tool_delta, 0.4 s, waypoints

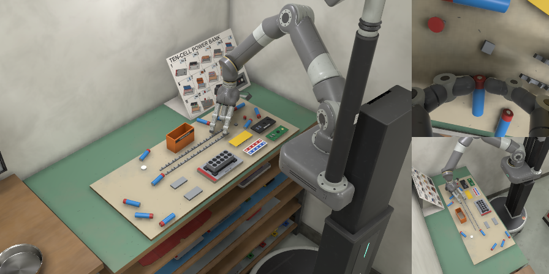R 89 1257 1657, -4 99 -11, -36 -12 -93, 10, tips 0 -19 157, 30 116 164, 0 15 159, -30 115 165. Base. Camera 1278, 0 63 77, 100 0 0

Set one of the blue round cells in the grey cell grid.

R506534451483498529490t500509496i500487509m500485492r500487508 B500500500
